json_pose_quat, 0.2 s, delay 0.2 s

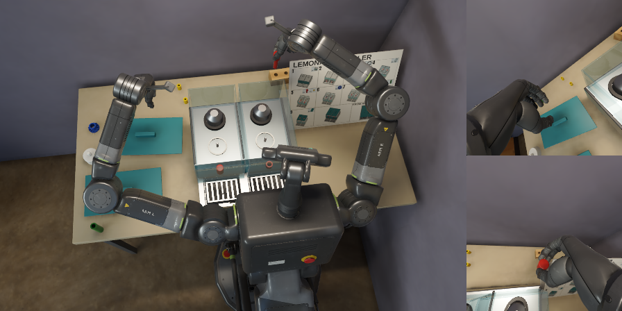R 601 -46 363, -2 34 -94, 90 -41 -17, 16, tips 16 32 124, 23 62 125, 5 64 125, -10 43 56, -22 42 51. L 511 378 312, -9 0 -100, -100 4 9, 28, tips 15 -25 125, 21 -68 125, 4 -68 125, -12 -68 122, -28 -71 109. Base. Camera -116 192 1343, 36 -5 -93, -12 -99 1
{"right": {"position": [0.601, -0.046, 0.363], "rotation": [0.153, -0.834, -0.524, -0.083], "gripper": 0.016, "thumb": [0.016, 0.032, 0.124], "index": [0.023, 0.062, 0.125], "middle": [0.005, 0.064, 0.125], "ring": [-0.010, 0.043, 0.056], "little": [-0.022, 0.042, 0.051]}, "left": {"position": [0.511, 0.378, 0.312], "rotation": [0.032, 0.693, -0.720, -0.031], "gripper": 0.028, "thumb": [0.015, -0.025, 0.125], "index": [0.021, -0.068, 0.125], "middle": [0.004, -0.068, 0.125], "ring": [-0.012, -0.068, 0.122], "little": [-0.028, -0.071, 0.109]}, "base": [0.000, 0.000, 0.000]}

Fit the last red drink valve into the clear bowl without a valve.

{"right": {"position": [0.563, -0.035, 0.380], "rotation": [0.175, -0.743, -0.642, -0.067], "gripper": 0.001, "thumb": [0.017, 0.052, 0.116], "index": [0.022, 0.053, 0.122], "middle": [0.005, 0.051, 0.119], "ring": [-0.010, 0.043, 0.057], "little": [-0.021, 0.042, 0.052]}, "left": {"thumb": [0.015, -0.026, 0.125], "little": [-0.028, -0.070, 0.109]}}
